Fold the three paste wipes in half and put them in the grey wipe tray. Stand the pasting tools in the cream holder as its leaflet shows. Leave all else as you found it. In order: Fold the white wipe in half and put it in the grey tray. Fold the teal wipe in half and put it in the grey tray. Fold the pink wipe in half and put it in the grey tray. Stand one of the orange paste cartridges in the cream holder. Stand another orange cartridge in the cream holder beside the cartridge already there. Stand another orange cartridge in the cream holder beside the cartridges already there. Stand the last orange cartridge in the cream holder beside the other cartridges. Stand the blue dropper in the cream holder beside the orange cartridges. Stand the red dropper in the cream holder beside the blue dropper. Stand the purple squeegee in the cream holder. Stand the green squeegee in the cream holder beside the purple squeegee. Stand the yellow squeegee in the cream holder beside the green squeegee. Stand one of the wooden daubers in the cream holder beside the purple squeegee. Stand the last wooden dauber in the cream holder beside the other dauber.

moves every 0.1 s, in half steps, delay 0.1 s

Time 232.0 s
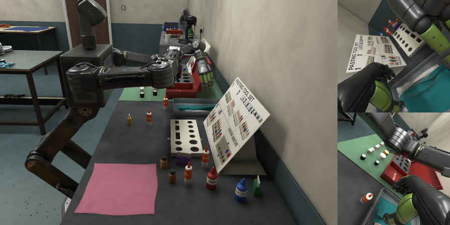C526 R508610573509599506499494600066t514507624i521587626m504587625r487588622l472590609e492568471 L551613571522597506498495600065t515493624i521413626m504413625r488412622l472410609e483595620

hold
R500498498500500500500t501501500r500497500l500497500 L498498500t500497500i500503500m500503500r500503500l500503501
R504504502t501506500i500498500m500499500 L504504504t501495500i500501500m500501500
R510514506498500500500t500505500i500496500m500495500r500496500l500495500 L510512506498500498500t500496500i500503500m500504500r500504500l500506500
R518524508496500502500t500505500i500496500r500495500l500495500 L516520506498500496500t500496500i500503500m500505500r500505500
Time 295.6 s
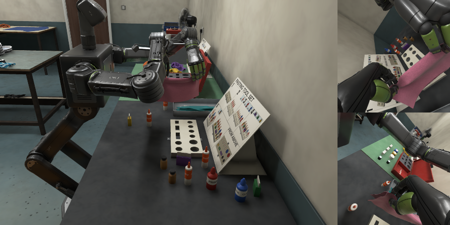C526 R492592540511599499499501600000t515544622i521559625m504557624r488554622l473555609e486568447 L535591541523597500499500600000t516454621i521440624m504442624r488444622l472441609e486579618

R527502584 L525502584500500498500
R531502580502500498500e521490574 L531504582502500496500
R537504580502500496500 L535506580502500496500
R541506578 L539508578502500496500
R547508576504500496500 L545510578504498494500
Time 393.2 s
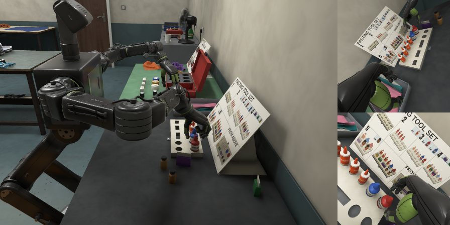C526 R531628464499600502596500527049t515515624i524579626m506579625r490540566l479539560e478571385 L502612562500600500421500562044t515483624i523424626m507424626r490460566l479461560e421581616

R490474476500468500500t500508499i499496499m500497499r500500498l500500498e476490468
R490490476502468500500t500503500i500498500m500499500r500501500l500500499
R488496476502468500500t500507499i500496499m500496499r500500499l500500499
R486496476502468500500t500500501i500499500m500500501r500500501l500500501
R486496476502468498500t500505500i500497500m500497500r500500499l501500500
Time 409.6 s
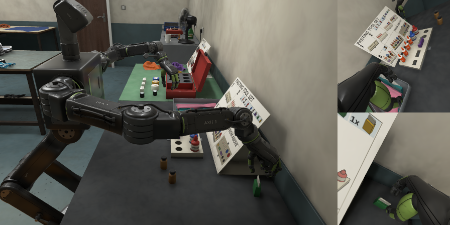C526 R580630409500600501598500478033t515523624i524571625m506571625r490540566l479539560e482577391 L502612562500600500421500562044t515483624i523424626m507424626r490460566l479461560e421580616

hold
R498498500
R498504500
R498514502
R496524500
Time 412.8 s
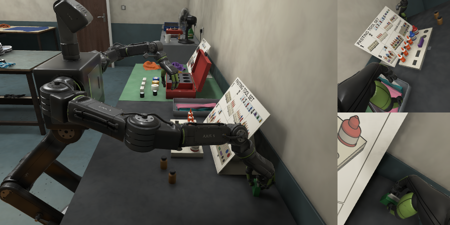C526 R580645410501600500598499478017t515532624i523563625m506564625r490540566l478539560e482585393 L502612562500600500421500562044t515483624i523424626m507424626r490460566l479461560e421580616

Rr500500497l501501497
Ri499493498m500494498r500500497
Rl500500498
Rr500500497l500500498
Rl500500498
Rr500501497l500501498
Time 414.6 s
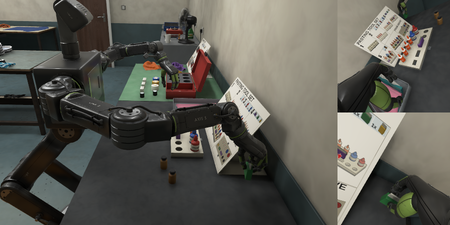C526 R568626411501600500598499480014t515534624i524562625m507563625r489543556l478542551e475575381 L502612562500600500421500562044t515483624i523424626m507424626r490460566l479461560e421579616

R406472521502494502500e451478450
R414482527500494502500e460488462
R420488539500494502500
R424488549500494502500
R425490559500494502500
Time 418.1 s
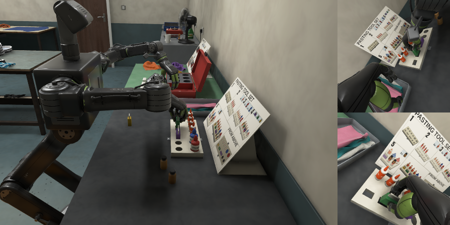C526 R514635511504600499600496496014t515534624i524562625m507563625r489543556l478542551e490576434 L502612562500600500421500562044t515483624i523424626m507424626r490460566l479461560e422581616

R498504498
R500506498
R500504498
R498502498
R498502498t502512496
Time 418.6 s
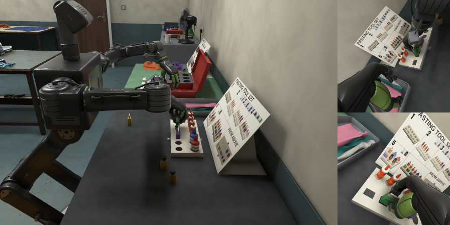C526 R514637511503600499600497495014t515534624i524562625m507563625r489543556l478542551e490577435 L502612562500600500421500562044t515483624i523424626m507424626r490460566l479461560e422581616

R498502498
R498502498
R498504498
R498506498
R498506498
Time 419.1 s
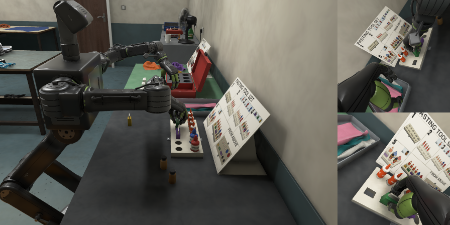C526 R514638511503600499600497495014t516534624i524562625m507563625r489543556l478542551e490578435 L502612562500600500421500562044t515483624i523424626m507424626r490460566l479461560e422581616

R498506498
R498506498e500496502
R498506498
R498506498
R498508498
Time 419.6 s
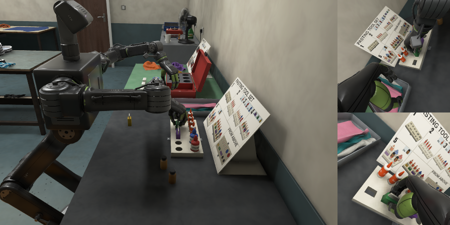C526 R514641511503600499600497495014t516534624i524562625m507563625r489543556l478542551e490578436 L502612562500600500421500562044t515483624i523424626m507424626r490460566l479461560e422581616

R500506498
R500504498
R498502498
hold
hold
Rt501508498i499495499m499495498
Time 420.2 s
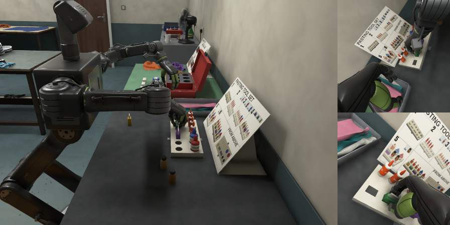C526 R514642511503600499600497495014t516534624i524562625m506563625r489543556l478542551e490579436 L502612562500600500421500562044t515483624i523424626m507424626r490460566l479461560e422581616

Rt500503499i500498499m500498499
Rt500499500i500501500m500501500
Rt500497500i500503500m500503500
Ri500503500m500503500
hold
Rt500495500i500503500m500503500r500498502l500499501
Ri500503500r500498506l501497503
Rt500495500r500500505l500499503
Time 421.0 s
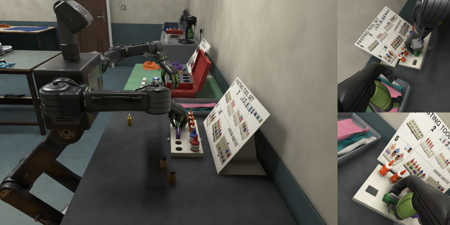C526 R514643511503600499600497495024t515529624i524567625m507567625r490541557l478542552e490579436 L502612562500600500421500562044t515483624i523424626m507424626r490460566l479461560e422581616

Rr500500503l501499505
Rr500500502l501499504
Rr500500502l501499504
Rr500500502
Rr500500502l500500502
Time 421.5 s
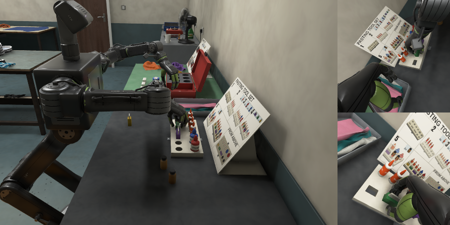C526 R514643511503600499600497495029t515525624i524568625m507568625r490541563l479539558e490579436 L502612562500600500421500562044t515483624i523424626m507424626r490460566l479461560e422581616

Rr500500502
R498494498
R498474498r500499501
R498452496t500499500i500501500m500501500
R498434492
R498424484500498500500t500498500i500502500m500503500
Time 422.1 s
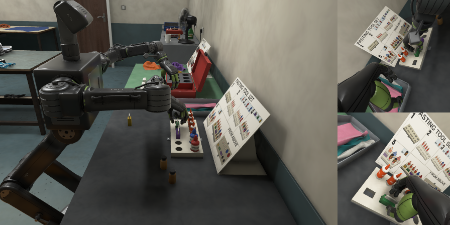C526 R514634510503600499600496495030t515525624i524569625m507569625r490540566l478539560e490575434 L502612562500600500421500562044t515483624i523424626m507424626r490460566l479461560e422581616

R498424460500494502500i500502500e500454454
R499430434500490502500t500497500i500503500m500503500e497456424
R503450420500488502500i500502500e493472412 L498498492500498500500
R507474418500486502500t500497500i500502500m500502500e487486408 L496500488500496500500t500499500
R513486416500484502500e481492402 L496498480500490500500
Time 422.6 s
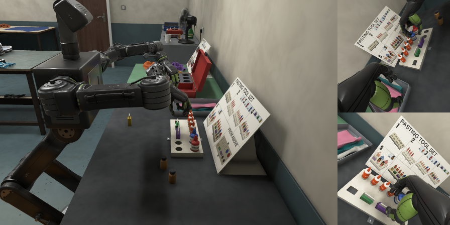C526 R515619494502600500600498504037t515521624i524572625m507573625r490540566l478539560e489566415 L502612561500600500421500561043t515483624i523424626m507424626r490460566l479461560e422580616

R517488414500482502500t500498500i500502500m500502500 L494500470502484500500i500502499m500501499
R525488410502478500500 L492502458502480500500t500499500i500501499
R529494408502476500500t500498500i500502500m500502500 L492504452500476500500i500501500m500501500
R533494404502476500500 L491504446498472500500t500495500i500503500m500502500l500500499
R535492406502476500500t500498500i500502500e447504415 L489506442500472500500t500497500i500502500l500501500
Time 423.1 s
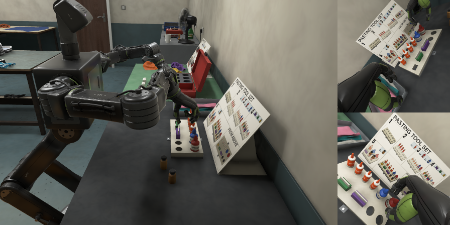C526 R521617472502600500597498522041t515519624i524575625m507575625r490540566l478539560e482567392 L500613551500600500411500546041t515481624i523426625m507425625r490460566l479461560e426582615

R535494406502476500500m500501500 L489508438500470500500t500495500i500502500m500502500l500500499
R535496408500476500500 L489508436500470500500t500501500i501500500m500499500l500500501
R533500408500476500500 L487510432500470500500t500496500i500502500m500502500l501500500
R531502412502478498500 L487510430500472500500t500499500i501500500m499500500
R531508412502478498500 L485514422500470500500t500501500i500501500m500502500
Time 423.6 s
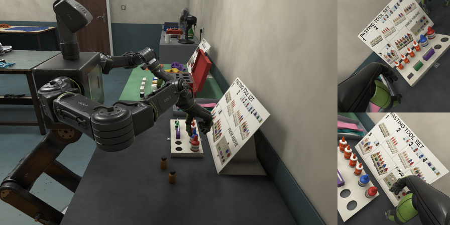C526 R531617447501600501590498543044t515518624i524576625m507576625r490540566l478539560e468570372 L498616535500600500402500520034t515477624i524429625m506427625r490460566l479461560e443590609

R529514414500478500500 L483518416500470500500t500502500i500499500e603528421
R529518420500480500500 L483522416500472500500e597508413
R527518430500482498500 L485520420500474500500i499500500e589490413
R519516446500484498500 L487516434500478500500i500501500e571482423
R514512460500488498500 L488512452500482500500e549484439
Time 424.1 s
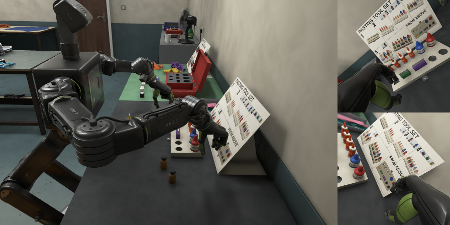C526 R540622426501600501581498559044t515518624i524576625m507576625r490540566l478539560e459575365 L494622513500600500400500495035t515478624i523428625m507429625r490460566l479461559e469594588

R506506480 L492506474e526488466
R500500496500498500500
hold
hold
hold
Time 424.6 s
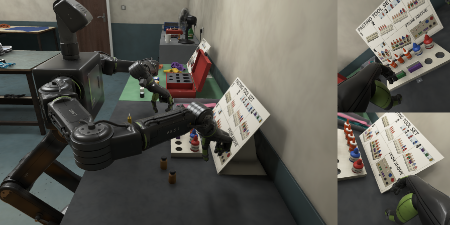C526 R541624422501600502578498562044t515518624i524576625m507576625r490540566l478539560e458576364 L493623508500600500401500489034t515478624i524429625m507429625r490460566l479461559e475592580

hold
hold
R498496504 L500500504
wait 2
L498498502500498500500
hold
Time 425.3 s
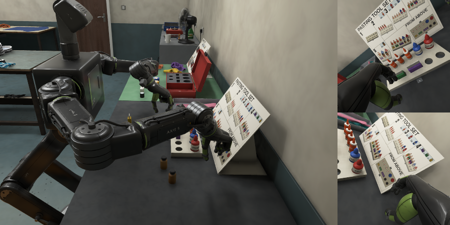C526 R541623422501600502579498562044t515518624i524576625m507576625r490540566l478539560e458576364 L494623509500600500401500489034t515478624i524429625m507429625r490460566l479461559e475592580

L498498500 B497502500
B488506500
R496496504 B475512500
B462519500
B453524500
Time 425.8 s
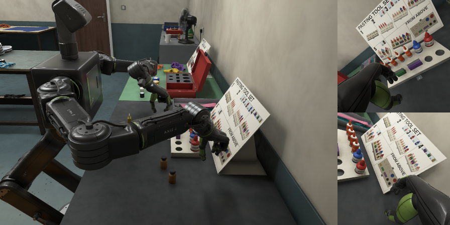C526 R537624424501600502579498562044t515518624i524576625m507576625r490540566l478539560e453576366 L490624510499600501401499488034t515478624i524429625m507429625r490460566l479461559e470592582

B448526501
B447526501
B450525500
B457522500
B466517500
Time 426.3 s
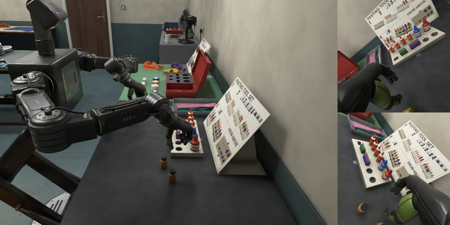C526 R509623438501600502578498562044t515518624i524576625m507576625r490540566l478539560e427576379 L461623524500600500401500488034t515478624i524429625m507429625r490460566l479461559e443592595

B479511500
hold
L506502496500500502500
L508502496
hold
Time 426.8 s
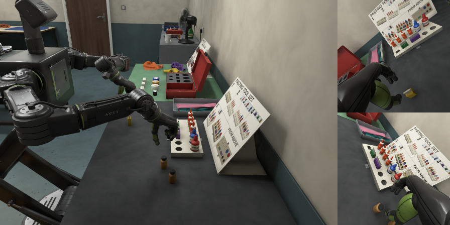C526 R499623443501600501578498562044t515518624i524576625m507576625r490540566l478539560e417576385 L451623529500600500401500488034t515478624i524429625m507429625r490460566l479461559e433592600

hold
hold
hold
hold
R500500500 L500500500
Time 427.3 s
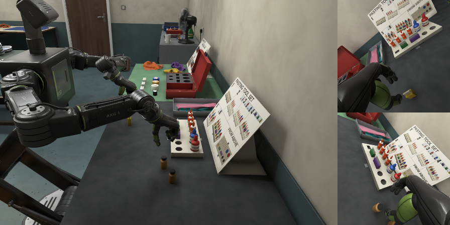C526 R499623443501600502578498562044t515518624i524576625m507576625r490540566l478539560e417576384 L451623529500600500401500488034t515478624i524429625m507429625r490460566l479461559e433592600

R496510498 L496510502
R494520496498500500500t500501500 L492522502500502500500t500499500e494500510
R494534494498498502500t500500501i500499500 L490534504e492494516
R494542494498498502500 L492542504500502498500e492496516
R496550496 L494548504e492508510
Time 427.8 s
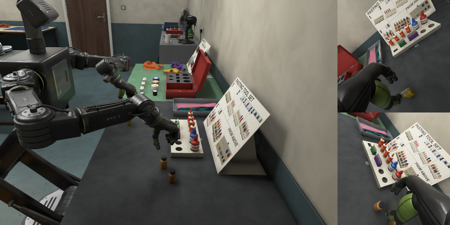C526 R499628442501600501578499562044t515518624i524576625m507576625r490540566l478539560e416577384 L451628529500600500401500489034t515477624i524429625m507429625r490460566l479461559e432592601

R498548498 L496548502e492518506
R498550500 L498550502
R498546502 L498548502
R498538502 L498538502
R498524502 L498526502
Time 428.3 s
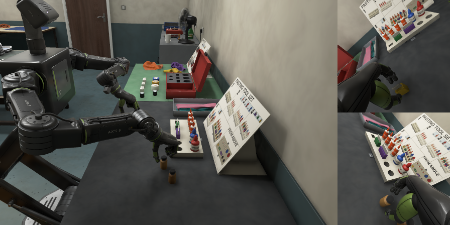C526 R498643441500600500578500563044t515518625i524576625m507576625r490540566l478539560e417583385 L450643529500600500401500489033t515477624i524429625m507429625r490460566l479461559e430598603

R498510502 L498512502
hold
R498498502 L498498500
hold
Rt500501500
R496498502t500506499i500498500m500498500l501500499 L500498500t500495499i500502500m500502500
R494498502t500505500i500496500m500496500l501500500 L500498498t500496500i500504500m500504500
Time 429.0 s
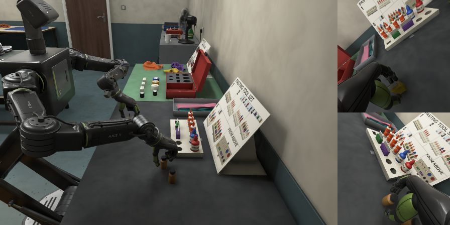C526 R499646441500600500578500563044t515518625i524576625m507576625r490540566l478539560e417584385 L450645529500600500401500489033t515477624i524429625m507429625r490460566l479461559e429599603

Ri500496500m500496500 Lt500499500i500502500m500502500
R496496502t500502500i500499500m500499500 L498498500t500497500i500502500m500502500
R498496502t501508498i499496499m500497499r500501499l500500499 Lt500501500i500499500m500499500
Rt500499500i500499500m500499500r500500501l500499500 Lt500495499i500503499m500502499
Rt500498500r500500501l500500501 Lt500501500i500499500m500499500
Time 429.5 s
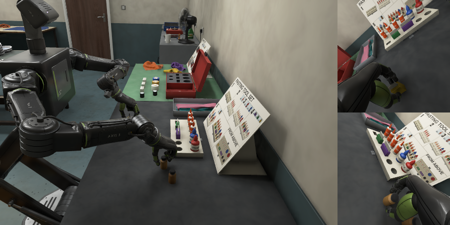C526 R498646441500600500578500563030t515526624i523570625m507572624r490540565l479539559e417584385 L450645529500600500401500489026t515473624i524432625m506432625r490460566l479461559e430599603

Rl500500501 Lt500496499i500502500m500502500l500500499
Lt501491498i499504499m500504499r500500497l500500498
Lt501488497i499506499m500506498l500500497
Lt501490498i499505499m500505499r500500497
Lt499506502i500497501m500498501r500500503l500500502
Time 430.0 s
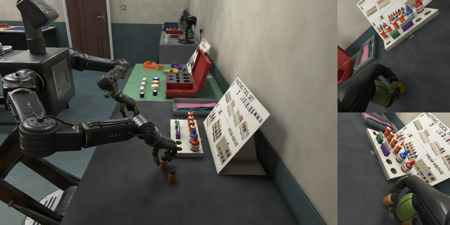C526 R498645441500600500578500563034t515523624i524571625m507572625r490540566l478539560e417584385 L450645529500600500401500489015t516466623i523436624m507435624r490460563l479461557e430599603

Rt500504500i500498500m500498500r500500499l500500499 Lt500501500i501500500m500500501r500500502l500500502
R498498502t500502500m500497500r501500500 Lt500494498i500503499m499503499r500499499l500499499
Rt500504500m500498500r500500499 Lt501488496i499506498m499506498r500500497l501500497
Ri500497500m500497500r500500501 Lt501490497r500500497l501499497
Rt500503500i500498500m500499500r499500500 Lr500500497l501499498
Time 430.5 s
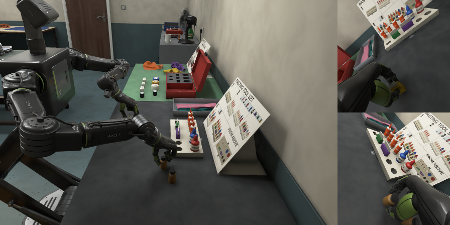C526 R498646441500600500578500563029t515526624i524569625m507569625r490540566l478539559e417584385 L450645529500600500401500489014t515465623i523436624m506436624r490459563l479461557e430599603

Rt500501500i500498500m500498500 Li500505499l500500498
Rt500504500i500498500r500500499 Lr500500497l500500498
Rt501509498i499495499m500496499r500500497l501501498 Ll500500498
Rt501513496i499494498m499494498 Lt500491498r500499497l500499498
Rt501511497r500500497l501501497
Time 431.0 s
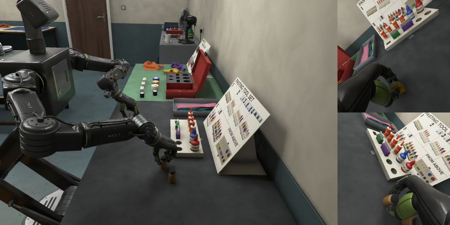C526 R498646441500600500578500563023t515530624i524567625m507567625r490540564l479540558e417584385 L450645529500600500401500489014t515465623i523436625m506437624r490460558l479460553e430599603

Ri499494498r500500497
Rt501511497i499493498m500494498l500500498 Lt501490497i499506499m500505499r499499499l500499499
Rr500500497l500500498
Ri499493499l500500498
Rr500501497l500501498 Lt501489497m500506498r500499499
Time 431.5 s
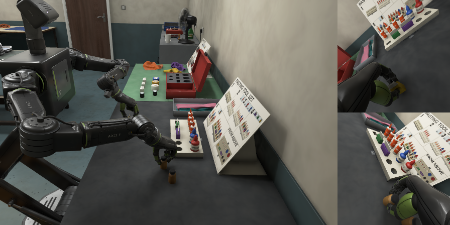C526 R498646441500600500578500563021t515530624i524566625m506566625r490540561l479540555e417584385 L450645529500600500401500489014t515465623i523437625m506437625r490458556l478458551e430599603

hold
Rt500511497r500501498l500501498
hold
hold
R498478502r500501499 L498480500
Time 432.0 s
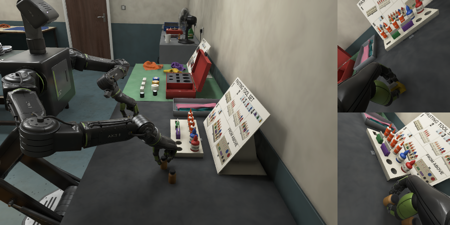C526 R498646441500600500578500563021t515530624i524566625m506566625r490541557l478541552e417584385 L450645529500600500401500489014t515465624i523437625m506437625r490457556l478458551e430599603

R498460502 L500462500
R498452502 L504454502
R498456502r500501499l500500499 L512454502e510466502
R500462508 L530456502e508468504
R502468514 L548460500500502500500e506472502
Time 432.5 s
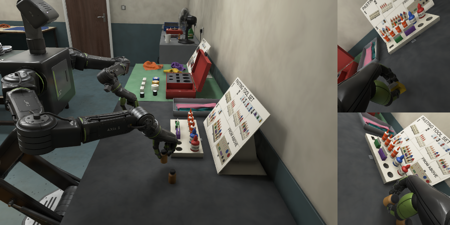C526 R498636442500600501578500563021t515530624i524566625m506566625r490542556l478541551e416581384 L453636529500600500401500489014t515465624i523437625m506437625r490457556l478458551e432592602

R504476520 L564468499e504478504
R504480522498500500500 L574474499500504500500e504482502
R506482524 L576480499e506486498
R504486524 L574486499498504498500e506490494
R504488522 L572492497500504498500e508494492
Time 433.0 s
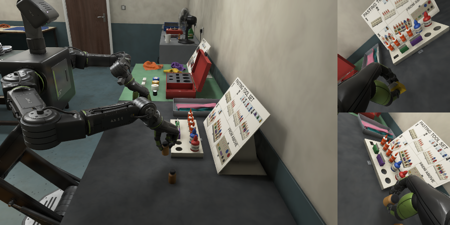C526 R500631447500600500578500563021t515530624i524566625m506566625r490542556l478541551e420579387 L471629528499600500400499492014t515465624i523437625m506437625r490457556l478458551e433587602

R504490522 L570496495500504498500e512496482
R504492522 L570500493500506498500e512498482
R504492522 L570500493500506496500e512496482
R504492522 L568500493500506496500
R504494520 L568500493
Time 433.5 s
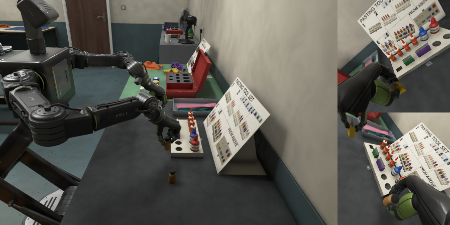C526 R501629452500600500578500563021t515530624i524566625m506566625r490542556l478541551e423578389 L489629527500600500400500497014t515465624i523437625m506437625r490457556l478458551e436586598

R504494520 L564500495498504498500
R504496518 L560504495
R502496514 L552514497500502498500
R502496510 L542522500
R500498508e504494504 L530526500
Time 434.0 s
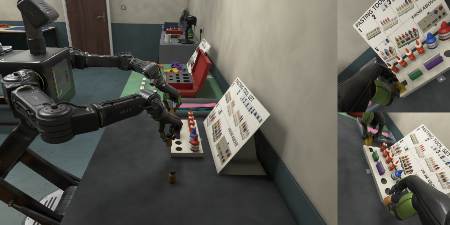C526 R503629457500600500578500563021t515530624i524566625m506566625r490542556l478541551e426578392 L508631525501600500400501500014t515465624i523437625m506437625r490457556l478458551e440588589

R500498506 L522524500
L510514500
R498496502
hold
L496498502500500498500
